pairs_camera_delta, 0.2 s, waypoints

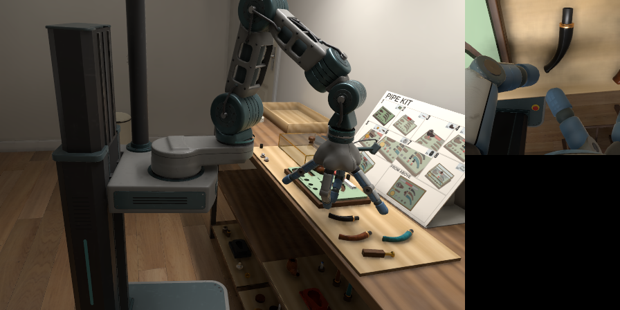R 246 112 882, -4 93 36, -57 28 -78, 17, tips 0 -18 157, 124 0 138, 0 18 157, -124 0 138. Base. Camera 474, 6 -93 -37

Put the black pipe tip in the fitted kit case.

position x=-1 y=+3 z=+0 rotation rx=+0.0 ry=+0.4 rz=+0.2 thumb thumb_x=+0 thumb_y=+0 thumb_z=+0 index index_x=+0 index_y=+0 index_z=+0 middle middle_x=+0 middle_y=+0 middle_z=+0 ring ring_x=+0 ring_y=+0 ring_z=+0 | base forward=+0 left=+0 turn_left=+0.0
